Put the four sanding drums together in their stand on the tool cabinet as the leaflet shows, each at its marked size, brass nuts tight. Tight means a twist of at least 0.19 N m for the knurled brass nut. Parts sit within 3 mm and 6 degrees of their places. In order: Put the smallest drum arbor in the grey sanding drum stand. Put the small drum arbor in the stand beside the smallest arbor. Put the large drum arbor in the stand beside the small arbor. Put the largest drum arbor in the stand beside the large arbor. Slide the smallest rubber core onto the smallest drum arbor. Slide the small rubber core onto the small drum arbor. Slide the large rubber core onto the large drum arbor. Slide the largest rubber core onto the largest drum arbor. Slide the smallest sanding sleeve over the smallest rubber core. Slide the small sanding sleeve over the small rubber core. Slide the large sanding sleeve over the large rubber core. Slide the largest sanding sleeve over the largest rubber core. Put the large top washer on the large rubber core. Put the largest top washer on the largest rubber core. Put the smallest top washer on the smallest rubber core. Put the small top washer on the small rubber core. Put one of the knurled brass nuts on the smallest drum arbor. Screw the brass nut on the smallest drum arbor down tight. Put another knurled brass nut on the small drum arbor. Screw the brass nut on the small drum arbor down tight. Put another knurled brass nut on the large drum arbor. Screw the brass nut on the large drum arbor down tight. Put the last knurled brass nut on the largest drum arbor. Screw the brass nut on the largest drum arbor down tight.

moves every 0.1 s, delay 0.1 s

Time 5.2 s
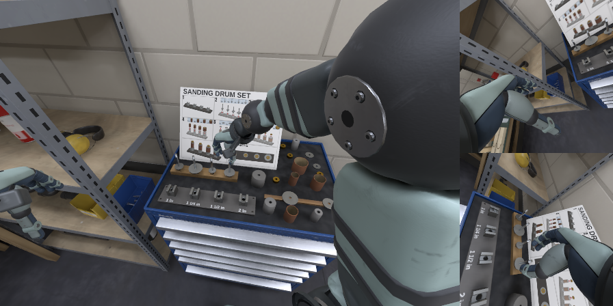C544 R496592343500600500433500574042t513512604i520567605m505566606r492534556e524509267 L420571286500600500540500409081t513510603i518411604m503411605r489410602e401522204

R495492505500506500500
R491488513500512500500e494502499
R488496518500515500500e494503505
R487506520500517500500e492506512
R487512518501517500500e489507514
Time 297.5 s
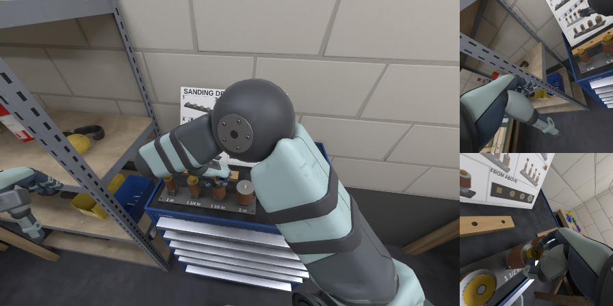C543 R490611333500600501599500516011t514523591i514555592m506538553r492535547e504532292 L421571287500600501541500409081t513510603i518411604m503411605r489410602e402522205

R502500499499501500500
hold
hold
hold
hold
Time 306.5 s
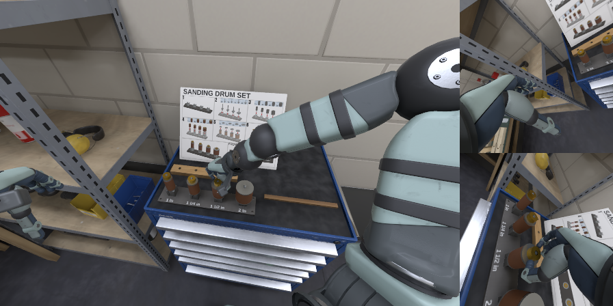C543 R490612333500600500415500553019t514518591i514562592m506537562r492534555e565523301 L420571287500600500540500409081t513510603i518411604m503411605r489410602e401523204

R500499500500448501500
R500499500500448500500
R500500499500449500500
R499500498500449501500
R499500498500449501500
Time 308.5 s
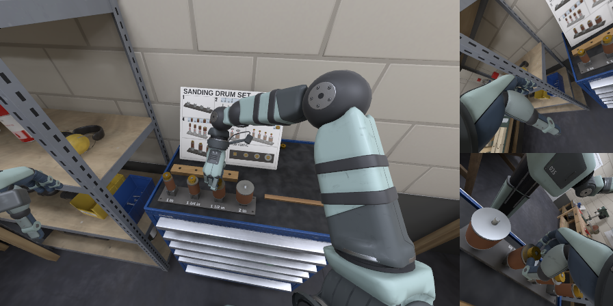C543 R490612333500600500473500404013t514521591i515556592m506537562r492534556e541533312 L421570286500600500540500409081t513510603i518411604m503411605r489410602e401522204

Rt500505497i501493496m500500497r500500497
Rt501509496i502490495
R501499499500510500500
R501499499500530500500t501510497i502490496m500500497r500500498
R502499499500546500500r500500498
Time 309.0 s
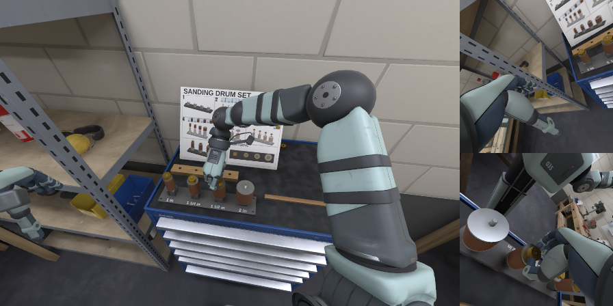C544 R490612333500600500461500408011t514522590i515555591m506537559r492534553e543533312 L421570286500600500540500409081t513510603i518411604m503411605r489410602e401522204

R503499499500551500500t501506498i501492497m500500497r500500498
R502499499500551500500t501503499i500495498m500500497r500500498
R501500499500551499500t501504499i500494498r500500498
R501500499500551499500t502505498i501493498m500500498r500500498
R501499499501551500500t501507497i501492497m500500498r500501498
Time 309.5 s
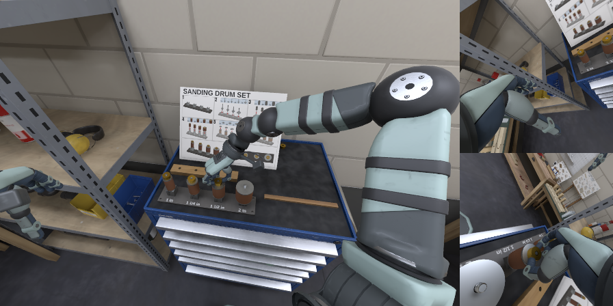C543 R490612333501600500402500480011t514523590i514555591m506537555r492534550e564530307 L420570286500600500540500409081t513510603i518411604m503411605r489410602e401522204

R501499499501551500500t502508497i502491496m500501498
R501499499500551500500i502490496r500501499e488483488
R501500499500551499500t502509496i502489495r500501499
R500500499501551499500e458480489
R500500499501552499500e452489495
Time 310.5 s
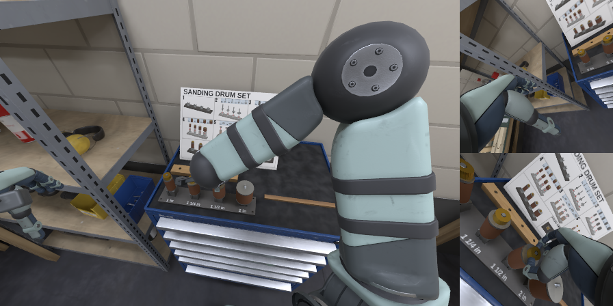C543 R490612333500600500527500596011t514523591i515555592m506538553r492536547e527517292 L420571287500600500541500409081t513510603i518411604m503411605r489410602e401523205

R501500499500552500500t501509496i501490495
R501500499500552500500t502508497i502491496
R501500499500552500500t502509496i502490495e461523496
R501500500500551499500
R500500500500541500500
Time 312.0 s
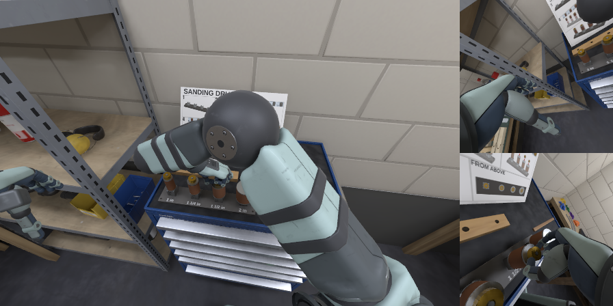C543 R490612333500600501599500513012t514522591i514556591m506538553r492536547e504532291 L421571286500600500540500409081t513510603i518411604m503411605r489410602e401522204

R502499499500482500500t500499500
R502499500500462500500t500497500i500502500
R502499499500452500500t500495500i500504500
R502499498500449501500
R502499499500449501500t500498500m500499504r500499503
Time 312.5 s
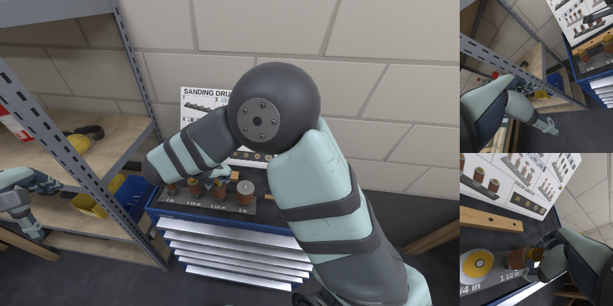C543 R490612333501600501575499566018t514518591i514559592m506538553r492536547e511524289 L421571286500600500540500409081t513510603i518411604m503411605r489410602e401522204

R501499500500449501500m500500505r500499504
R501500500500449500500t500501500m500500505r500499504
R501500500500450500500m500500505r500499505
R501500500500450501500m500499504r500499504
R502499500500451501500m500499504r500499503
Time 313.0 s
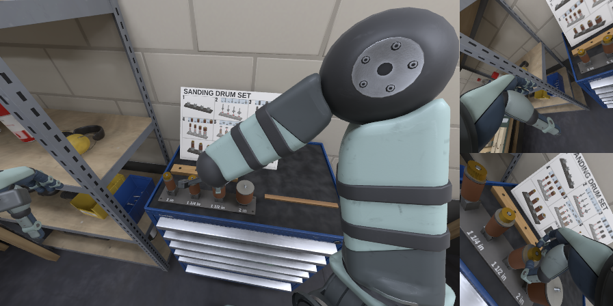C543 R490612333500600500479500598019t514517591i514561592m506537560r492534554e540514291 L420571287500600500540500409081t513510603i518411604m503411605r489410602e401523205

R502499500500452500500r500500502
R502499500500451500500
R501500500500450500500
R501500500500449500500
R500500500500449500500
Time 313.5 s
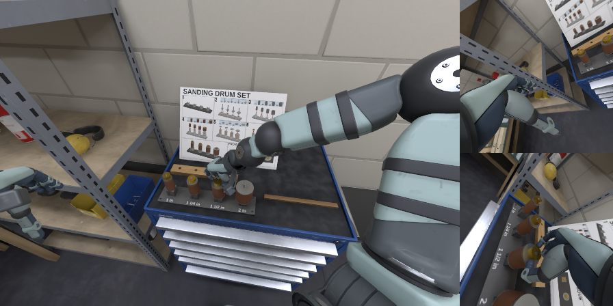C543 R490612333500600500409500541018t514518591i514561592m506536562r492534556e567525301 L420570287500600500540500409081t513510603i518411604m503411605r489410602e401523204

R500500500500449500500
R500499499500449501500
R500499499500449501500
R500500499500449500500
R499500498500449500500
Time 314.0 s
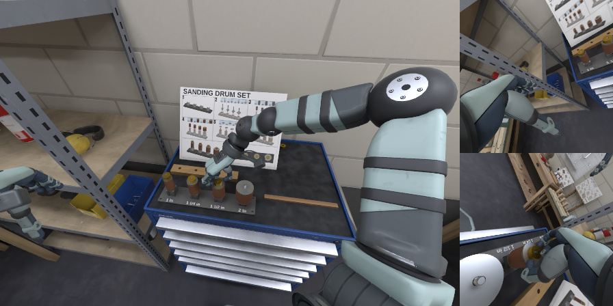C543 R490612333500600501415500447018t514518591i514561592m506536562r492534556e560531309 L420570286500600500540500409081t513510603i518411604m503411605r489410602e401522204

R499500497499449500500
R500499497499449500500
R500499498500463500500
R500499498500484500500
hold
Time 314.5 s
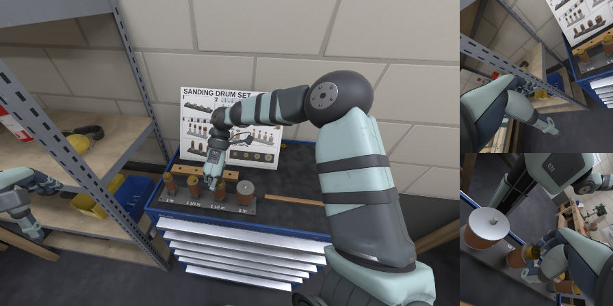C544 R490612333500600500472500404018t514518591i514561592m506536562r492534556e541533312 L421571286500600500540500409081t513510603i518411604m503411605r489410602e402522204

R503500499500500500500
hold
hold
hold
Rt500502500i500498500
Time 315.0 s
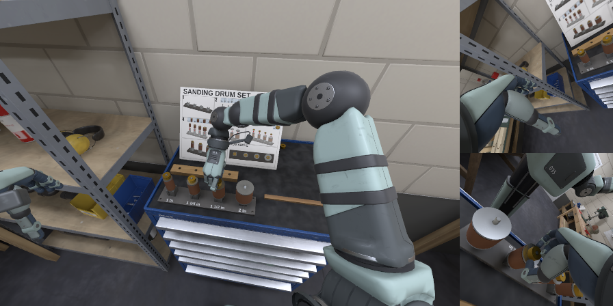C543 R490612333500600500472500404018t514518591i514561592m506536562r492534556e541533312 L420570286500600500540500409081t513510603i518411604m503411605r489410602e401522204

R500499499t500505500i500495500
Ri500495500
Ri500495500
R501500499t500502500i500500499
Rt500500499i501497498
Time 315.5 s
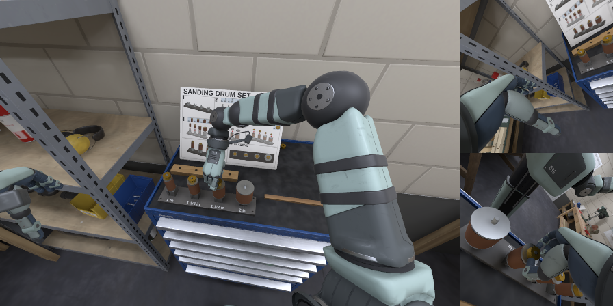C543 R490612333500600500472500404012t514522591i514557592m506536562r492534556e541533312 L421570286500600500540500409081t513510603i518411604m503411605r489410602e401522204

Rt501507497i502490496m500500498r500500498
R501500499500503500500t502513494i503485493m500500497
R502500499500521500500t502515494i503485493r500500497
R502499500500539500500t502516493i503484492m500500497
R503499500500547500500m500500497r500500498
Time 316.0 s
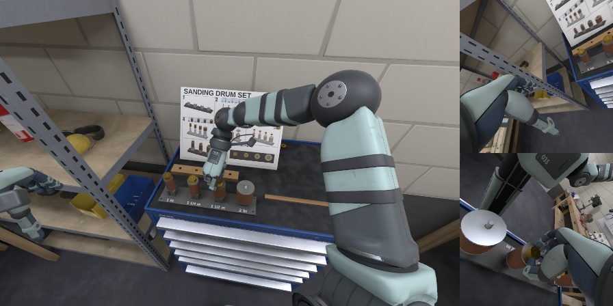C543 R490612333500600500445500417010t513523590i517555591m506536559r492534553e550532312 L421571286500600500540500409081t513510603i518411604m503411605r489410602e402523204

R503500499500550500500r500500498
R502500499501550499500m500500497r500500498
R501500499500549499500e532495487
R501500499500549500500i503484492m500500497r500500498
R502500499501549500500
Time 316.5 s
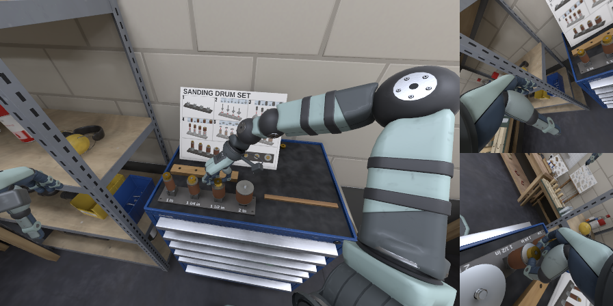C543 R490612333500600500400500496010t513523590i515555591m506536555r492534550e568529305 L420571286500600500540500409081t513510603i518411604m503411605r489410602e401523204

R502500499501550499500
R501500498500550499500t504516493m500501499r500501498
R501500498500549500500
R501500498501549500500
R500500498501549499500e440479481
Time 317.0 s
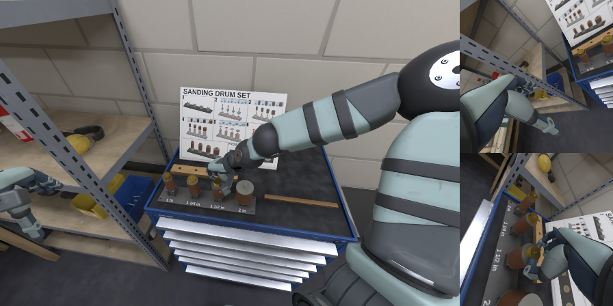C543 R490612333499600500438500578011t514523591i515555591m506537553r492535548e556518296 L420570286500600500540500409081t513510603i518411604m503411605r489410602e401522204

R499500498500549499500t503516492r500501499
R499500499500550499500
R500500499501550499500
R500500499501550499500
R500500500500550500500
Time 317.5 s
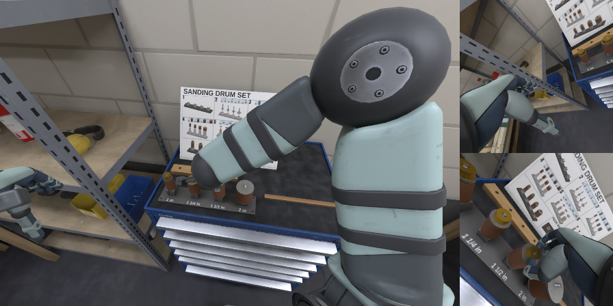C543 R490612333500600500516500599011t514523591i515555592m506537553r492536547e530514288 L420570287500600500540500409081t513510603i518411604m503411605r489410602e401522205

R500500500500550500500
R500500499500550499500
R500501499500550499500
R500501499500547500500
R500501498500529500500
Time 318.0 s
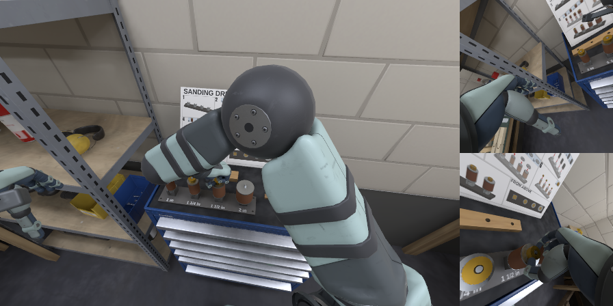C543 R490612334500600501593500538010t513523590i515555592m506537553r492536547e507527289 L421570287500600500540500409081t513510603i518411604m503411605r489410602e401522205

hold
R501501498499502500500
hold
hold
R500500500500499500500t503512495i501487494
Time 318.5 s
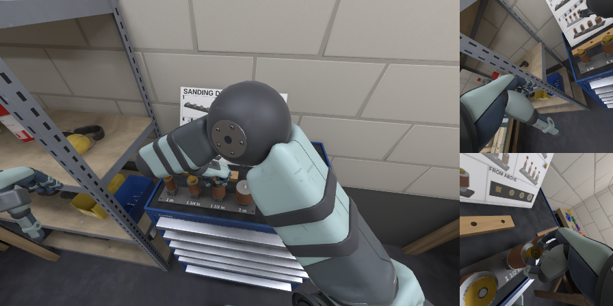C543 R490612333500600500596500529010t513523590i515555592m506537553r492536547e505528289 L421570286500600500540500409081t513510603i518411604m503411605r489410602e401522205

R500500500500498500500t501504498i500495498
Rt500499500i501500500
Ri501501500
Rt500498500
R501500499500496501500i500501500
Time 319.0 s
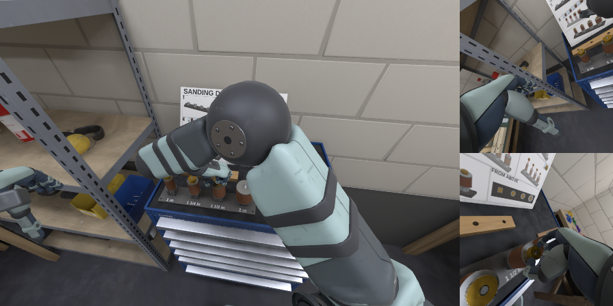C543 R490612333500600500595499531012t513522591i515557592m506537553r492536547e505528289 L420570287500600500540500409081t513510603i518411604m503411605r489410602e401522205

R502500500500478501500t499496500i500502500
R502500500500459500500t499494500i499506499m500499503r500499502
R502500498500451500500t500496500m500500505r500498505e528478495
R502500498500450501500i499503500m500500505r500498507
R502500500500450501500m500500505
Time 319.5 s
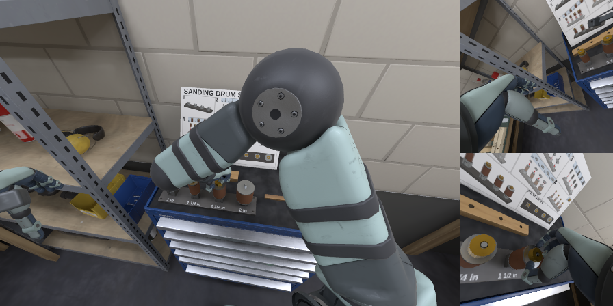C543 R490612333500600500552500585021t513516590i514563591m506537557r492534551e518518287 L421570286500600501540500409081t513510603i518411604m503411605r489410602e401522205

R501499500500450501500m500500504r500500504
R501499500500449501500m500500503
R501500500500449500500
R502500500500451500500m500500501
R502499500500452501500
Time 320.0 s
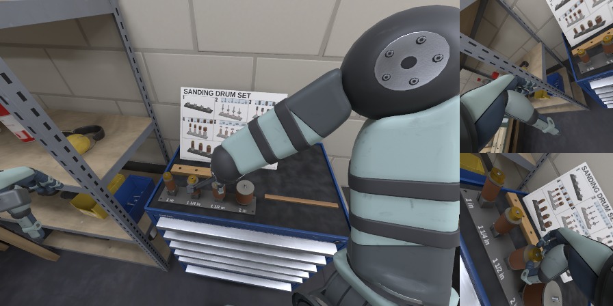C543 R490613333501600500469500595020t513516590i514562592m506537562r492534555e539514290 L420571287500600500540500409081t513510603i518411604m503411605r489410602e401523205

R502499500500451501500e563524525
R501500500500450500500
R501500500500449500500
R500499500500449500500
R500500499500449501500
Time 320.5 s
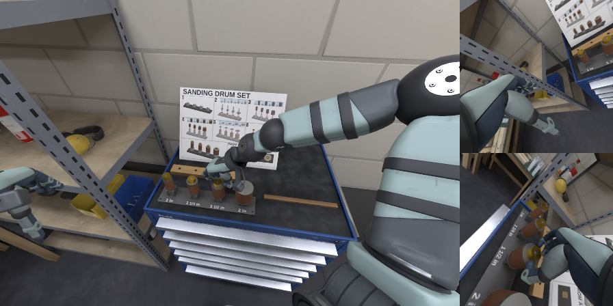C543 R490613333500600500405500531021t513516590i514563592m506537562r492534555e567525302 L420571286500600500540500409081t513510603i518411604m503411605r489410602e400523204

R500500499500449501500
R500499499500449500500
R500500498500449500500
R500500498500450500500
R500499498500452500500
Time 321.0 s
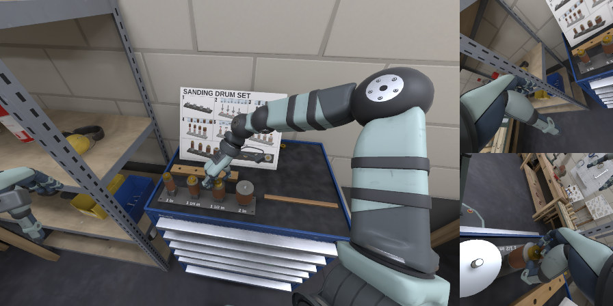C543 R490613333500600501421500439020t513516590i514562592m506537562r492534555e559531310 L420571286500600500540500409081t513510603i518411604m503411605r489410602e401523204

R500500498499469500500
R500500498499489500500
R502499498500498500500
hold
Rt501501500i500498500
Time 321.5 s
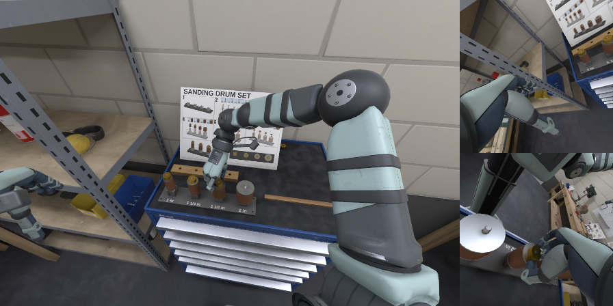C543 R490612333500600500450500414020t513516590i514562592m506537562r492534555e547532312 L421571286500600500540500409081t513510603i518411604m503411605r489410602e401523204

Rt501505500i500495500
R501500499
Ri500495500
Rt500502500i501495500
Rt500502500i500500499
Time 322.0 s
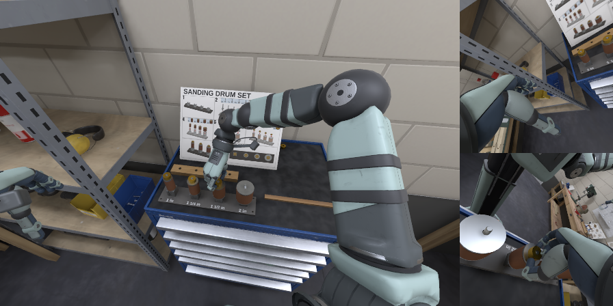C543 R490613333500600500449500414013t514521590i514557592m506537562r492534555e547532312 L421571286500600500540500409081t513510603i518411604m503411605r489410602e401523204

Rt500502500i500501500
Rt500503498i501494497
R501499499500502500500t501509496i503487494m500500497r500500498
R501499499500517500500t501514494i503482491
R501499499501535500500i503484492r500500497
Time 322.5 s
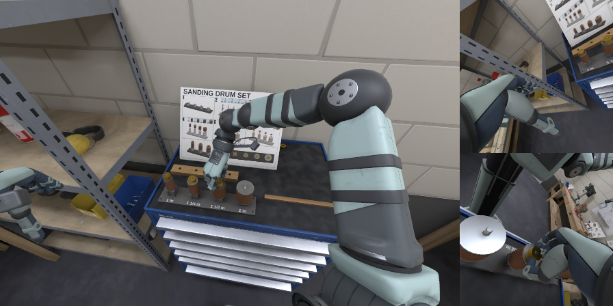C544 R490613333500600500440500420011t514522590i517555591m506537560r492534554e551532311 L421571286500600500540500409081t513510603i518411604m503411605r489410602e401523204

R503499499501543500500t502516494i501483492m500500497e539498492
R503499499500545500500t503516493r500500498
R502500499500546500500i497484491m500500497r500500498
R501500500500546500500t505516492m500500497r500500498
R502500500500545499500
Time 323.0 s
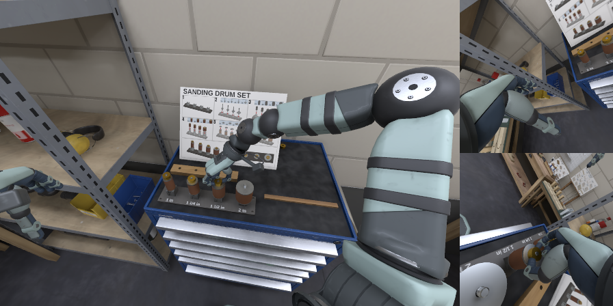C543 R490612333500600500400500491010t513523591i516555592m506537556r492534550e568529306 L420570286500600500540500409081t513510603i518411604m503411605r489410602e401522204

R502500499501543499500m500500498r500500498
R502500499501528500500
R502500499501511500500m500501498r500501498
R502500500
hold
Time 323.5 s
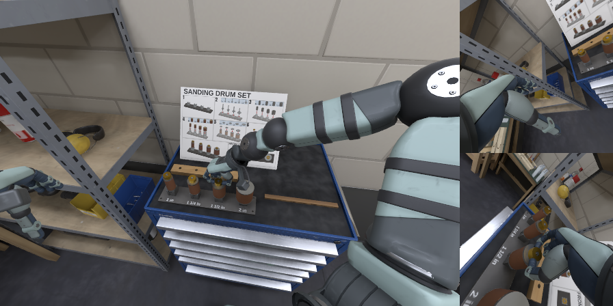C543 R490612333500600501405499533010t511523591i517555592m506538553r492535548e569526302 L420570287500600500540500409081t513510603i518411604m503411605r489410602e401522205

R502500500500503500500t507518491i502481489r500501499
R502500500500520499500t508520489i503479487
R502500500499540499500t508521489
R502500499500550500500e462481490
R501500499501551500500e457489498
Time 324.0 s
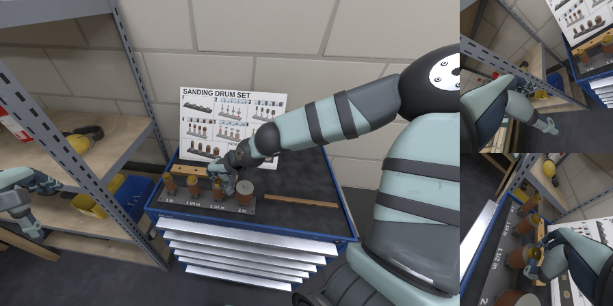C543 R490612333500600500426500567011t513523591i514555592m506538553r492536547e563522299 L420570286500600500540500409081t513510603i518411604m503411605r489410602e401522204

R501500499500551500500e446492496
R500500498500550500500
R499499498501535500500
R497500498501515500500
R497500499t508522487i504481489
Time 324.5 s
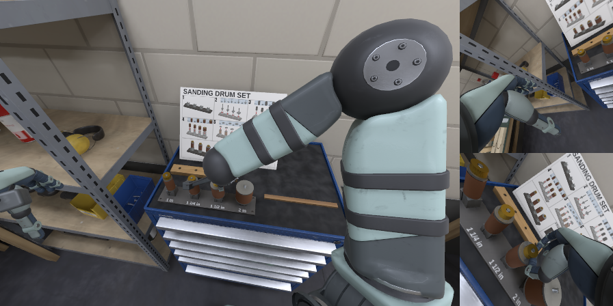C543 R492612334500600501495499600006t512525590i515551591m506538553r492536547e538516294 L420571287500600500540500409081t513510603i518411604m503411605r489410602e401522205

hold
Rt507519489i503484491
R495500499499498500500t503508496i501493496
Rt500499499i500500499
Ri500501499
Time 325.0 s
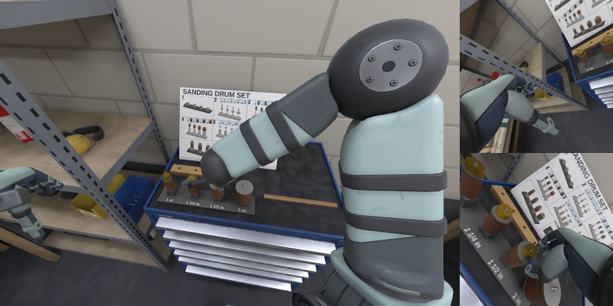C543 R491612334500600501495499600006t512525591i515550591m506538553r492536547e537516294 L420570287500600500540500409081t513510603i518411604m503411605r489410602e400523205

Rt500498500
R497500498500499500500i500501500
Rt501497501i500502500
Rt502493500i499508500m500499502r500499502
R498500499499498500500t503490500i499511500m500499505r500499504
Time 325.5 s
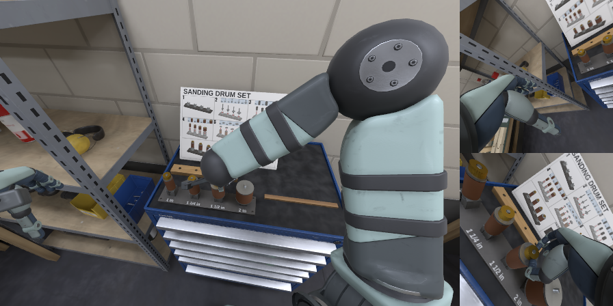C543 R491612333500600501494499600011t510522591i515554591m506538553r492536547e537516294 L420571287500600500540500409081t513510603i518411604m503411605r489410602e401522205

R500500499499489500500t503491500i499509500m500498506r500499504
R501500499500478500500t501498499i499504500m500499506r500499505
R502499499500481500500t501502499m500500505r500499505
Rt500504499i500499500
hold
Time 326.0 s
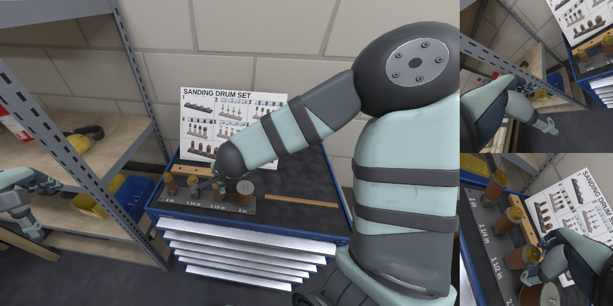C543 R490612333500600500471500596022t513515590i514563591m506536561r492534555e545517296 L420570286500600500540500409081t513510603i518411604m503411605r489410602e400523204

Rt500501500
R500500499
hold
hold
R502500499
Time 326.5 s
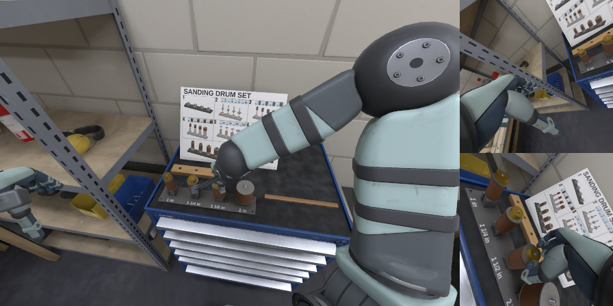C543 R491612333500600500471500596020t513516590i514562591m506536562r492534555e546517296 L420571287500600500540500409081t513510603i518411604m503411605r489410602e401523204

R502500499
hold
hold
R500500498i500499500
R500500497t501504500i501496500
R500500498i501495500
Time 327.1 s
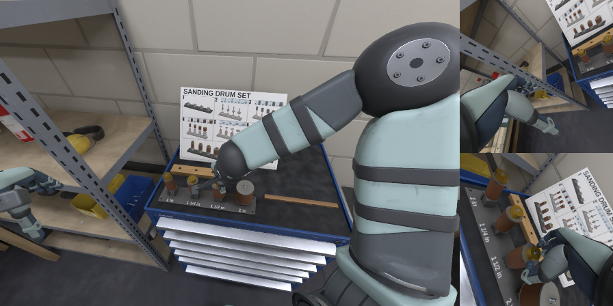C543 R491613333500600500471500596020t513516590i514562591m506536562r492534555e545517296 L420571286500600500540500409081t513510603i518411604m503411605r489410602e401522204

Rt501504500
Rt500503500i500495500
Ri500496500
Rt500502500i500500501
Rt500501499i500497499
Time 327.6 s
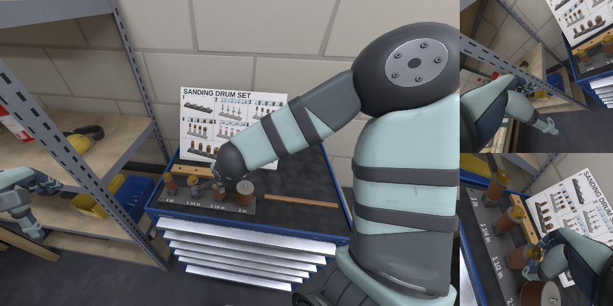C543 R490613333500600500471500596012t514521590i514556592m506536562r492534555e545517296 L420571286500600500540500409081t513510603i518411604m503411605r489410602e401522204

Rt501510496i502489495m500500498r500500498
Rt502518492i504482489m500500497
Rt502520491i504481489r500500497
Rt502521490i504479488m500500497
Rr500500498
R501500499500502501500m500500497r500500498
R501500499500513501500i504479487r500500498
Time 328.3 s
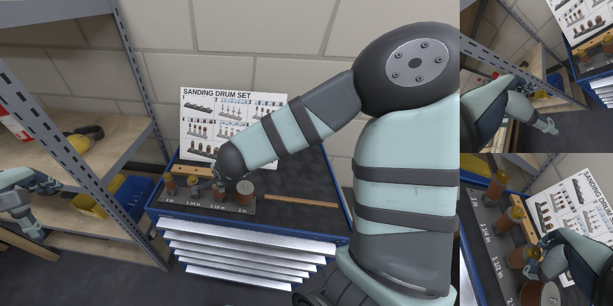C543 R490613333500600500471500596010t514523590i515555592m506537558r492534552e545517296 L420571286500600500540500409081t513510603i518411604m503411605r489410602e401523204

R500500499500523500500e470499495
R499500498500518499500m500500498r500500498
hold
Rt506521488m500500498r500501498
hold
